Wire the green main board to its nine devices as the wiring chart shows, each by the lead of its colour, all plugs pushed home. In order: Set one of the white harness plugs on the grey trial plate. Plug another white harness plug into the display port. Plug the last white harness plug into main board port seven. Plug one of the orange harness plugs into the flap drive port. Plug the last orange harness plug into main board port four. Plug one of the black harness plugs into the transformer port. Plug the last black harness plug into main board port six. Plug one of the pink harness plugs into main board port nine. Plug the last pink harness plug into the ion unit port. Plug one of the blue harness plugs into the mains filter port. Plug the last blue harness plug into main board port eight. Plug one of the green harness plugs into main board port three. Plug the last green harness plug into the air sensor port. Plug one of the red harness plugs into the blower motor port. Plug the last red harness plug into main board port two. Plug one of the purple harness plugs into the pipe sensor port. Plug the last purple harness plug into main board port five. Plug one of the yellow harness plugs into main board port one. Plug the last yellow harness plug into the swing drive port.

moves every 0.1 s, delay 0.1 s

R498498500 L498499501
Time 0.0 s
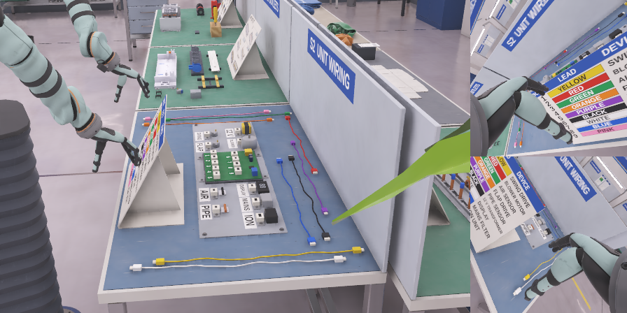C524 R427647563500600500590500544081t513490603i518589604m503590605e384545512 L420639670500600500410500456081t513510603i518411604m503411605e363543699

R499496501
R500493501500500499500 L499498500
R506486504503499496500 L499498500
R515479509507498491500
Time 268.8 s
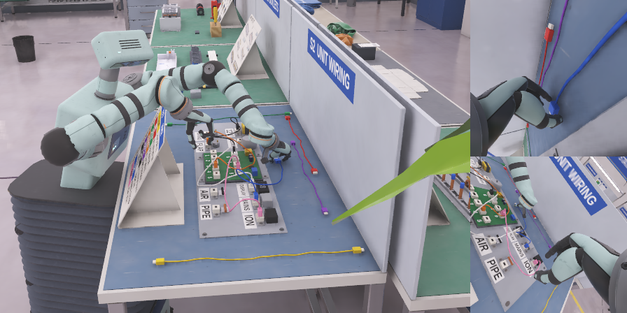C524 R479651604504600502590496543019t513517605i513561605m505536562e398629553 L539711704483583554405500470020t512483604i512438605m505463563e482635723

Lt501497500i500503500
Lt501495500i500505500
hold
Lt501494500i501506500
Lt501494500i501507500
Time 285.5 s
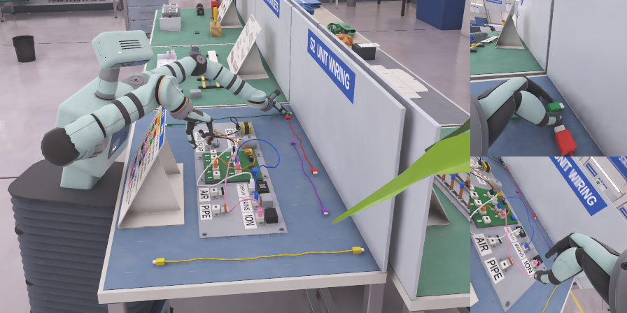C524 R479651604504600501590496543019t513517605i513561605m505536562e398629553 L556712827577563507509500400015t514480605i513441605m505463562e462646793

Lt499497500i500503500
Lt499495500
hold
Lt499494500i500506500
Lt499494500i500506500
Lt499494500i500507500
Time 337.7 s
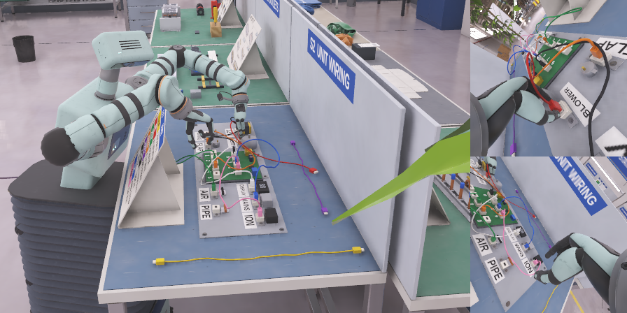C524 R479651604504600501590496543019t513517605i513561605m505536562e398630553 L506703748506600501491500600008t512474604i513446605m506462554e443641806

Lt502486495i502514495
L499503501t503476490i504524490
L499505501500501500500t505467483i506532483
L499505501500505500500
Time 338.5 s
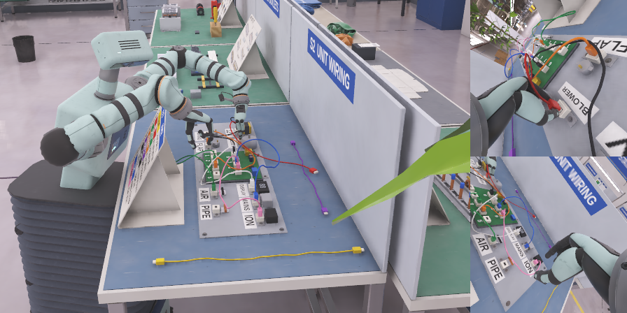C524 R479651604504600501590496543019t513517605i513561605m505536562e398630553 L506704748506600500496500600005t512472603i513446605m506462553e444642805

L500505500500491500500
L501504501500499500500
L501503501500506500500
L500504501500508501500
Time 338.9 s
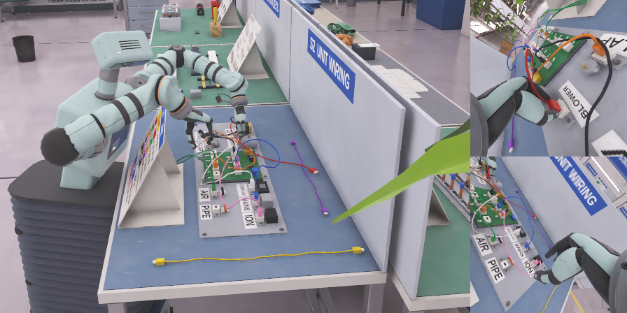C524 R479651604504600501590496543019t513517605i513561605m505536562e398630553 L506705748507600501486500599005t511472604i513447605m506462552e442641806

L498505502500506501500
L498506501500501500500
L498506500500498500500
hold
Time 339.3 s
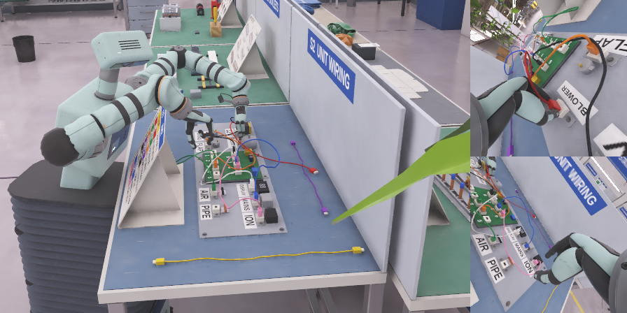C524 R479651604504600501590496543019t513517605i513561605m505536562e398630553 L506705748506600500493500600005t512472604i513447605m506462552e443642806

L499506500500499501500
hold
hold
L500500501t503482494i503518494
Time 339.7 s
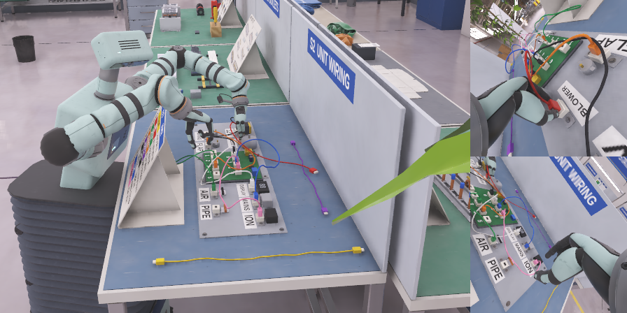C524 R479651604504600501590496543019t513517605i513561605m505536562e398630553 L506705748506600500491501600005t511472604i513447605m506462552e443642806

L499501501t501500500i500501500
L499501500t500501500i500499500
L499497500t499501500i499499500
L501484500501500500500t500501500i500499500
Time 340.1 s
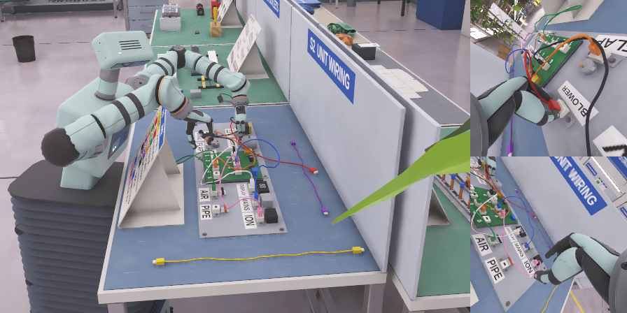C524 R479651604504600501590496542019t513517605i513561605m505536562e398630553 L506705748506600500491500600008t511474604i513445605m506462552e443642806

L504469500501498500500t500502500i500498500
L508454498502494501500t501509500i500493500m500501504
L513445495504490503500t501508500i500494500m500501505
L517450493506486504500t501506500i500496500m500500506
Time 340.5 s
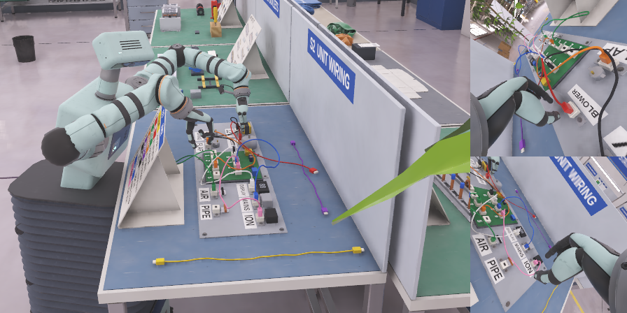C524 R479651604504600501590496543019t513517605i513561605m505536562e398630553 L508693748505600502487498599012t511477604i513442605m506463553e443639805

L520460490506482504500m500500505
L523469486506478502500m499500505
L526477482506475500500
L528484478505473497500e525492479
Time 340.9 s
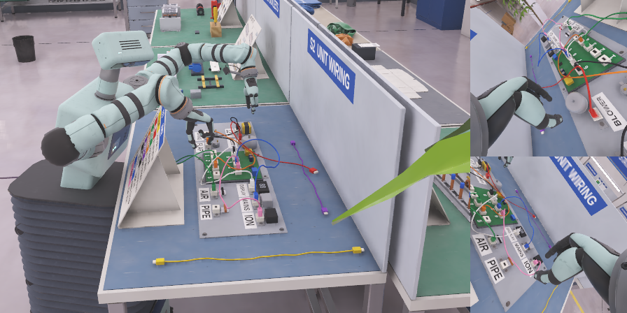C524 R479651604504600501590496543019t513517605i513561605m505536562e398630553 L516677744498599510466490593020t512483604i513438605m506463559e451637800

L530490474502471495500m500500501
L532496471498471492500
L532502468495471490500
L532506467490473489500
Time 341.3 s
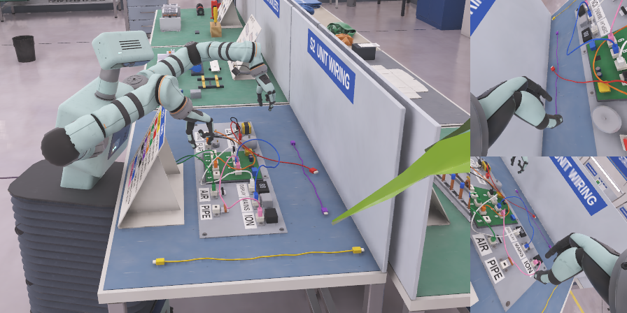C524 R479651604504600501590496543019t513517605i513561605m505536562e398630553 L529671735496599514430487571020t512483604i513438605m505463562e461635791

L531509467486475489500
L528512468483476490500
L525515470480478491500
L522517472478480493500
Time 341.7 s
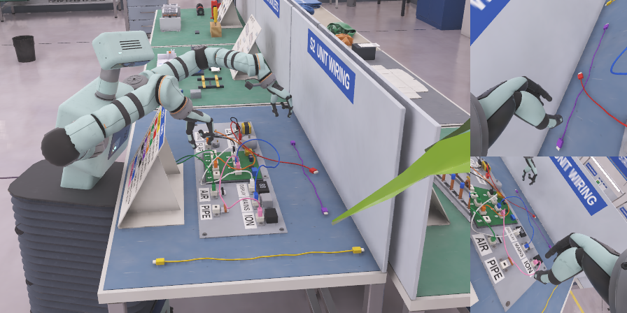C524 R479651604504600501590496543019t513517605i513561605m505536562e398630553 L545674718509600496406510533020t512483604i513438605m505463562e469637783

L520518474477482495500
L517519476476482497500
L515520479476482498500
L513522480475482500500
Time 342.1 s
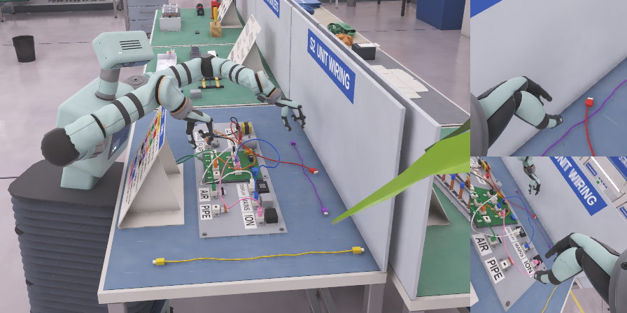C524 R479651604504600501590496543019t513517605i513561605m505536562e398630553 L555682705521592468402522499020t512483604i513438605m505463562e475645777

L511525481474482501500
L509530483475482503500
L507533485476483504500
L505532487481486503500e505531485
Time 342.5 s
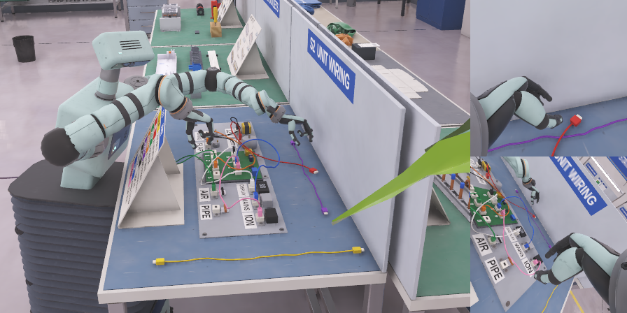C524 R479651604504600501590496543019t513517605i513561605m505536562e398630553 L562692696531576443407512465020t512483604i513438605m505463562e479657772

L503527491488491502500e503523486
L501515495494495501500
L499505498497498500500
L498501500
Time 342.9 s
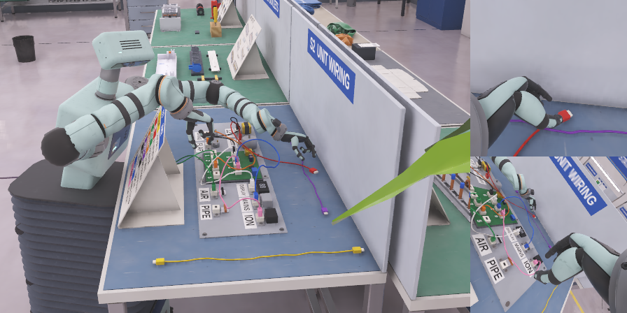C524 R479651604504600501590496543019t513517605i513561605m505536562e398629553 L564702691538565434413500450020t512483604i513438605m505463562e480667767

hold
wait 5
L499499501
hold
hold
